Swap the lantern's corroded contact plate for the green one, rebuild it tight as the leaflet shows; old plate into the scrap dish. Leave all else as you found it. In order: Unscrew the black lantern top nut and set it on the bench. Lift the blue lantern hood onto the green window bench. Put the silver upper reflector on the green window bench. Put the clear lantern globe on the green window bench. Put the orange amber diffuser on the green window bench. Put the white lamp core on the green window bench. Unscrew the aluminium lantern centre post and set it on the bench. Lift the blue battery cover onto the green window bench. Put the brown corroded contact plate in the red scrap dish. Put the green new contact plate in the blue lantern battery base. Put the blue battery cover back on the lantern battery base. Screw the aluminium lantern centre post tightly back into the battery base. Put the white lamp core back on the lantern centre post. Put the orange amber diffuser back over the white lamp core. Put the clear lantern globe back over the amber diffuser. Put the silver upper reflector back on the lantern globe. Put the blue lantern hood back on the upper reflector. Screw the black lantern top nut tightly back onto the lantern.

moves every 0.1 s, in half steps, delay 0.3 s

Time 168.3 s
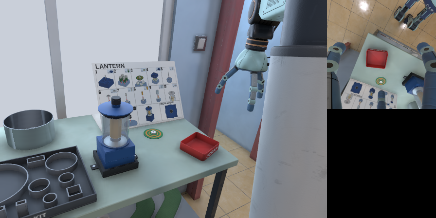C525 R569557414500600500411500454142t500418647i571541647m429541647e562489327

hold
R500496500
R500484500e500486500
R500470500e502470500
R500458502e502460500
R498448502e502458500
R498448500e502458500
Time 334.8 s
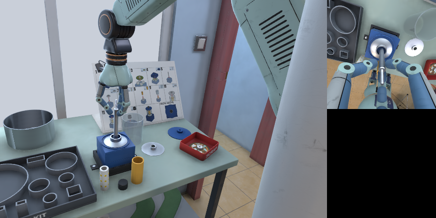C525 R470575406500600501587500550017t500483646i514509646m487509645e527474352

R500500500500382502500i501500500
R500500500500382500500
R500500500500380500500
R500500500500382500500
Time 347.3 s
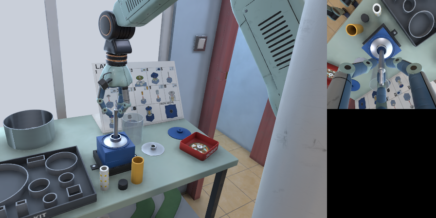C525 R470575406500600500412500547021t500481647i516509647m484509646e527475353

R500500500500384500500
R500500500500382500500
R500500500500384500500
R500500500500380500500
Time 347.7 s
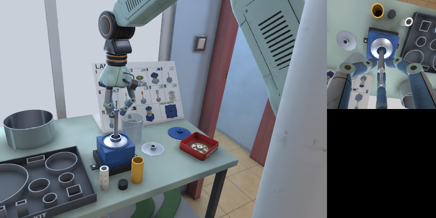C525 R470575406500600500409500460021t500481647i516509647m484509646e527475353

R500500500500380500500
R500500500500382500500t500505500i495498500m504498500
R500500500500380500500
R500500500500388500500t500505500i495497500m504498500
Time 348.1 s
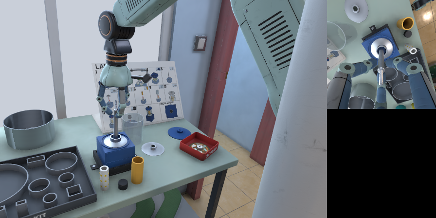C525 R470575406500600500473500404021t500481647i516509647m484509646e527475353

R500500500500432500500t500505500i495497500m504497500
R500500500500476500500t500501500i499499500m504497500
Rt500502499i498498499m502499499
R500500500500508500500t500510495i488493493m511494493
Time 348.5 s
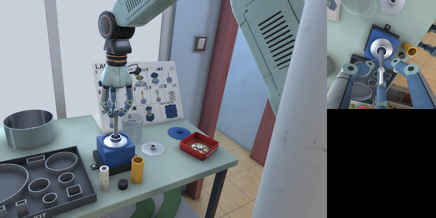C525 R470575406500600500553500415012t500486647i512507647m488507647e527475353

R500500500500550500500t500516491i480488487m518490487
R500500500500594500500t500516491i480488487m518490488
R500500500500614500500t500516491i480488486m519489487
R500498500500616500500t500518490i478487484m521488486
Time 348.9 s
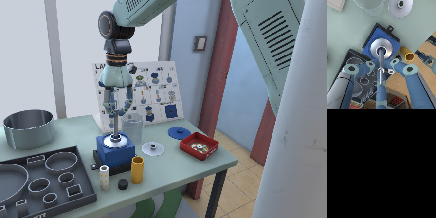C525 R470575406500600500550500413009t500487647i511506647m489506646e527475353

R500498500500620500500t500520488i475486481m523487483
R500500500500618500500i474485480m524486482
R500498500500618500500
R500498500500618500500
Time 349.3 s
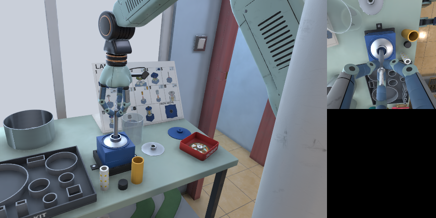C525 R470575406500600500468500405008t500488646i510506647m490506646e527475353

R500498500500618500500
R500498500500616500500
R500498500500618500500
R500498500500612500500
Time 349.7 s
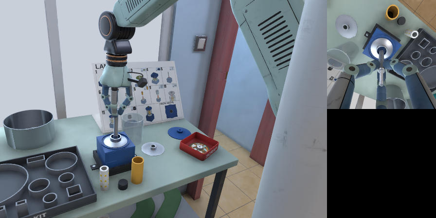C525 R470575406500600500406500466008t500488646i510506646m490506646e527475353

R500498500500568500500
R500498500500522500500
R500498500500504500500t500518490i477487484m521487485
Rt500514493i481490488m517490489
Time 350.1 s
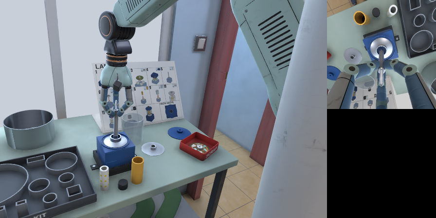C525 R470575406500600500411500545008t500488646i510506646m490506646e527475353

R500498500500504500500
R500498500500524500500t500514492
R502500498500546500500
R502500498500558500500
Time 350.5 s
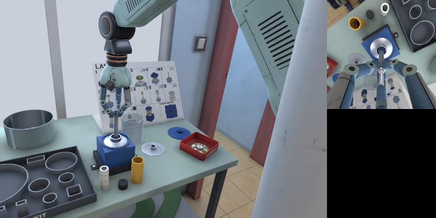C525 R470575406500600500413500550008t500488646i510506647m489506646e527475353

R500498500500560500500
R500498500500558500500t500516491i479488485m520488486
R500498500500558500500t500514492i481489487m517490488
R500498500500560500500
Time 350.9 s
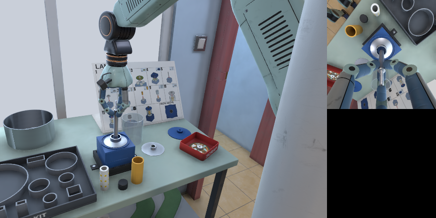C525 R470575406500600500436500577008t500488646i510506647m489506646e527475353

R500498500500560500500m517489489
R500498498500558500500
R500498498500560500500
R500498500500560500500
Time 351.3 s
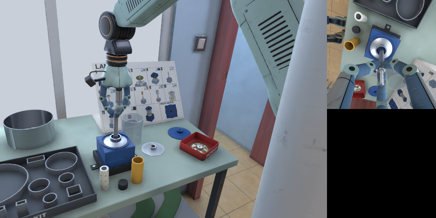C525 R470575406500600500476500597008t500488646i511505647m490507646e527475353

R500498500500560500500i479492486m514486489
R500498500500560500500i477493486
R500498500500560500500t500515492m513484489
R500498500500560500500t500516491i475494485m514482487
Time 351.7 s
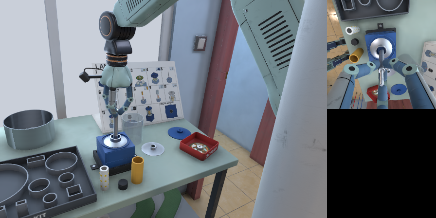C525 R470575406500600500521500598008t500488646i512503646m492509646e527475353

R500498500500556500500t500518490i472493483m516480485
R500500500500488500500t501519489i471493481m517479484
R502500500500464500500t501519489i472495482m517478483
Rt501519489m517477483
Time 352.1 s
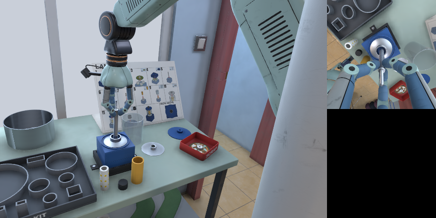C525 R470575406500600500561500579008t500488646i512503646m492509646e527475353

R502500498t501519489
hold
Rt501514493i480495489m514484489
Rt500504498i494499497m504495497
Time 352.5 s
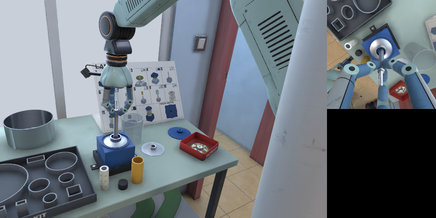C525 R470575406500600500552500585008t500488646i511503646m491509646e527475353

Rt500499500i501501500m499500500
Rt500497500i503502500m497501500
Rt500495500i505503500m495502500
Rt500493500i505506500m492501500
Rt500495500i504506500m494500500
Ri502504500
R500496500t500493500i506505500m493502500
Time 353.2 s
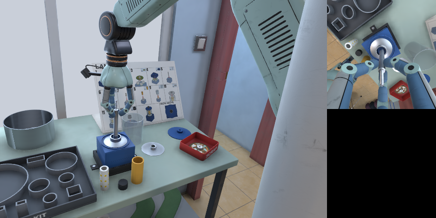C525 R470576406500600500552500585021t500481646i516507646m485511646e527475353

R500482500t500492500i507504500m493503500
R500462500
R500440500
R500424500500498498500
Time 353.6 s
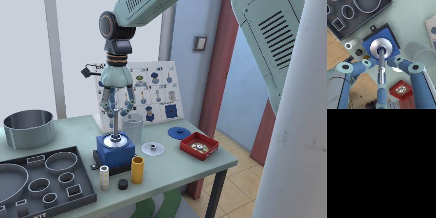C525 R470573406500600500552500585035t500474646i522513646m478513646e527474352

R498416496500488498500
R496418486500474500500
R498444464500446500500
R497476444500418500500
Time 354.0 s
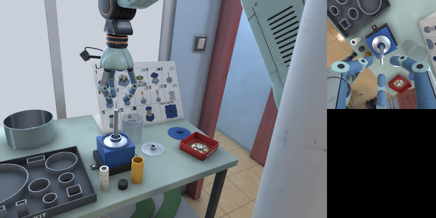C525 R470558405500600500549500587039t500472646i524514646m476514646e531471349

R494520434498402500500
R494552432498394498500
R495570438500392500500
R495578444500390500500
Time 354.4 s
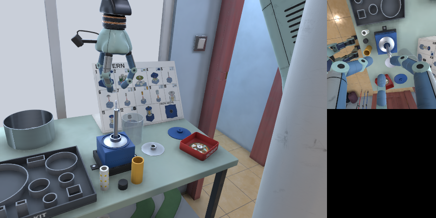C525 R469554393500600500485500599039t500472646i524514646m476514646e534466342

R499582454498392500500
R498586462498392500500
R498588468500392500500
R499592472500392500500
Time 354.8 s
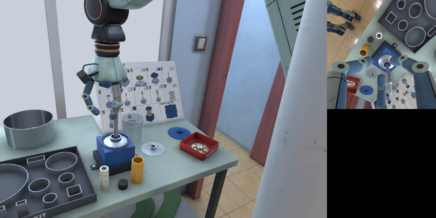C525 R468570382500600500423500563040t500472646i524514646m476514646e532467340

R500588480498396502500
R499584488498404502500
R499564494500430500500
R500544496500452500500
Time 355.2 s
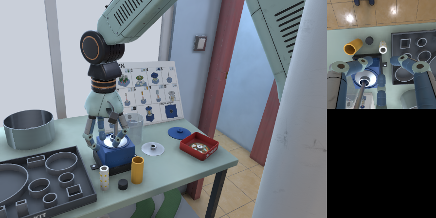C525 R468590376500600500401500486040t500472646i524514646m476514646e524471343

R502520498500478502500
hold
R500500500500500500500
hold
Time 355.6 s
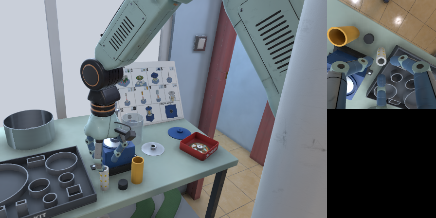C525 R467600375500600500413500450040t500472646i524514646m476514646e520475345

R500500500
R500502500
R500510500
R498520500
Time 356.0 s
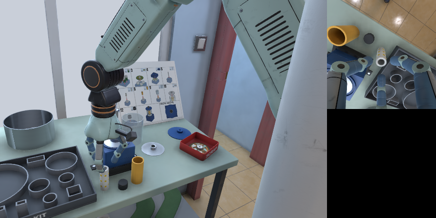C525 R467600375500600500413500450040t500472646i524514646m476514646e520475345

R498526500
R500528502t500504500i496498500m503498500
R502522500
R500514500t500504500i496498500
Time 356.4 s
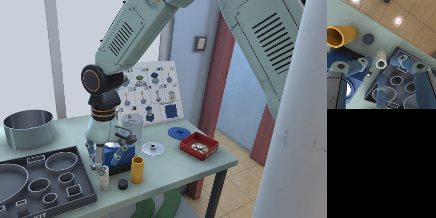C525 R467604375500600500413500450040t500472646i524514646m476514646e518477347

R498506500t500504500i496498500m503498500
R500502500t500504500i496498500m503498500
Rt500504500i496498500
Rt500504500i496498500m503498500
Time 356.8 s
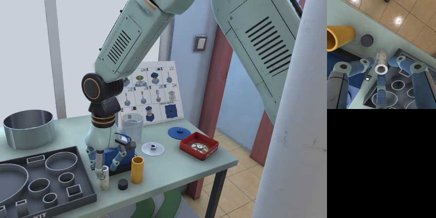C525 R467607375500600500413500450031t500477646i520511646m479512646e516479348

Rt500504500i496498500m503498500
Rt500504500i496498500m503498500
Rt500501500i499500500m500501500
Rt500503498i495497497m504498498
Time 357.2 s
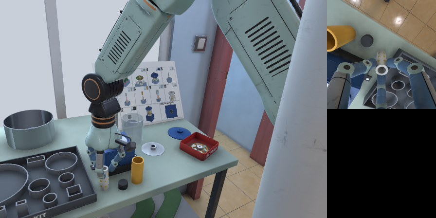C525 R467607375500600500413500450022t500482647i516509647m483510646e516479348

Rt500506497i491495495m509495496
Rt500507497i491494495m509494496
Rt500505498i493496497m507496497
hold
hold
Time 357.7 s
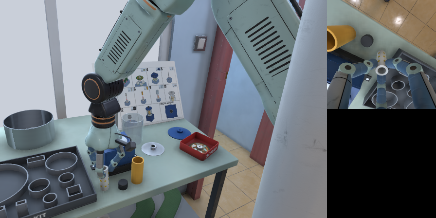C525 R467607375500600500413500450019t500483646i515508646m483509646e516479348

R500490500
R500474500
R500452500
R500434500i492496496m507496496
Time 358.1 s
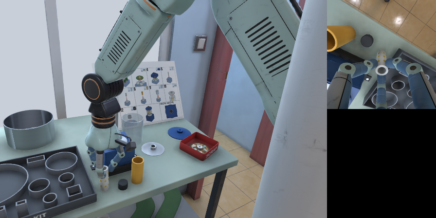C525 R467607375500600500413500450020t500483646i515508646m483509646e516478348

R499418506t500506497
R500408514i491496496m508495496
R501406522t500507497i490495495m509494496
R502406530500498498500
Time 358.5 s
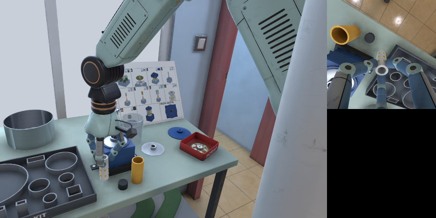C525 R467590376500600500413500450019t500483646i515508646m483509646e523472343

R504410536
R505414542m510494495
R504416548
R504416554500498500500
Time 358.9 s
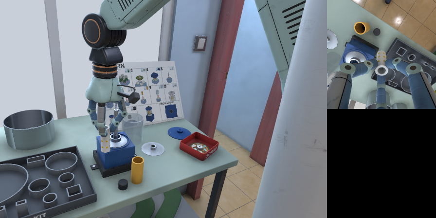C525 R468569383500600500414500449019t500483646i514508646m483509646e531467340

R505422558
R505426562
R505444560
R505466556
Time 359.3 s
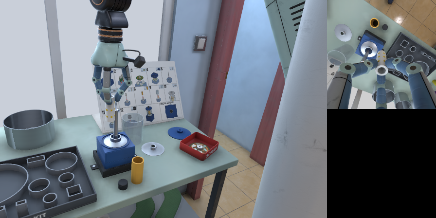C525 R469553393500600500414500449019t500483646i514508646m483509646e534466342

R503494540
R502514520502498500500
R501516506
hold
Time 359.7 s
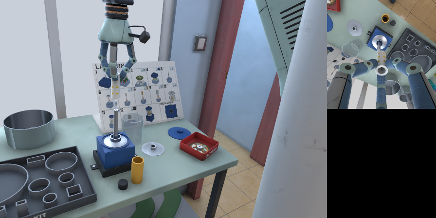C525 R470545405500600499414500449019t500483646i514508646m483509646e533469347

hold
hold
R498506500
R498516500
R500532500
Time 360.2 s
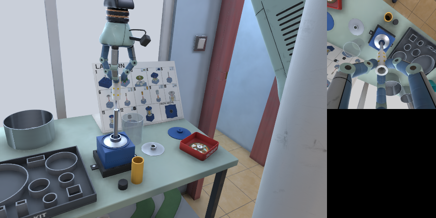C525 R470547405500600500415500448019t500483646i514508646m483509646e532469347

R500542500
R500536500
R500532500
R500538500
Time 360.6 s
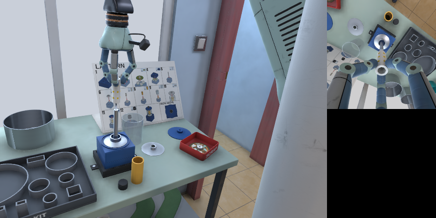C525 R470552406500600500415500448019t500483646i514508646m483509646e531470348

R502550500
R502556500
R502562500
R500564500
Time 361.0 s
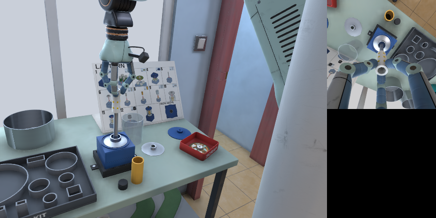C525 R470561406500600500415500448019t500483646i514508646m483509646e530471350

R500560500
R502550500
R502536500
R500524500
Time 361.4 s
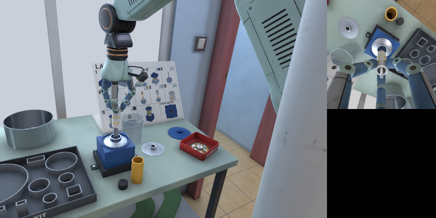C525 R470574406500600500415500448019t500483646i514508646m483509646e527475353

R500516500
R500510500
hold
hold
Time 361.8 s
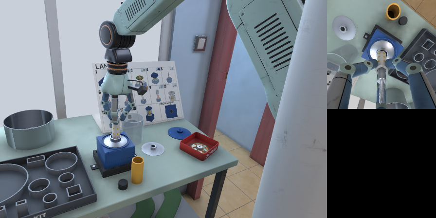C525 R470582406500600500415500448019t500483646i514508646m483509646e525477354

Rt500504498i495498498m505497498
Rt500499500i500500501m501500500
Rt500498500i502501500m498501500
Rt500496500i504502500m496502500
Rt500496500i504502499m496502500
hold
Rt500497500i503502500m499501500
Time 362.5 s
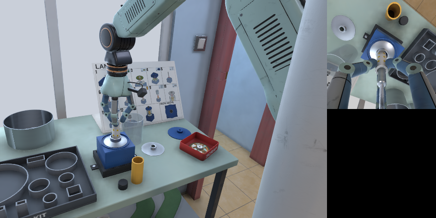C525 R470583406500600500415500448022t500481646i516509646m482510646e525477354

hold
R500490500t500489501i510506501m492505501
R500472500
R500448500t500492500
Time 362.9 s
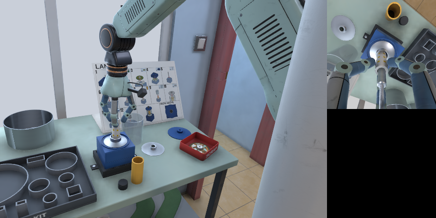C525 R470583406500600500415500448030t500477646i520511646m479511646e525477355

R500428500
R500414500
R500410500m499501500
R509424491498498500500
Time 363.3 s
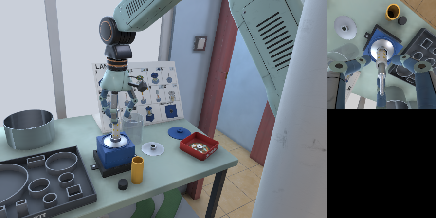C525 R470575406500600501415500448050t500467647i529516647m472516647e528473352

R525450473498492500500
R543486457500486500500
R556526445500482500500
R558558443500480498500
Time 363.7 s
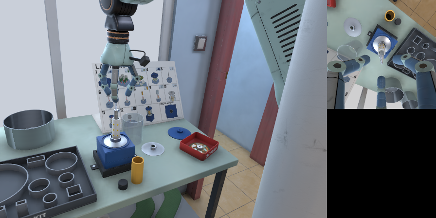C525 R472557404500600500415500447051t500467646i529517647m471517647e534468346

R550576450500480498500
R540588461498482500500
R533596470498482500500
R524600479500482500500
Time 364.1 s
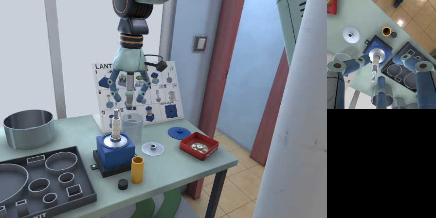C525 R484565393500600501424500435051t500467646i529517647m471517647e541463340

R514602486500484500500
R507588491500490500500
R504562496
R502534500
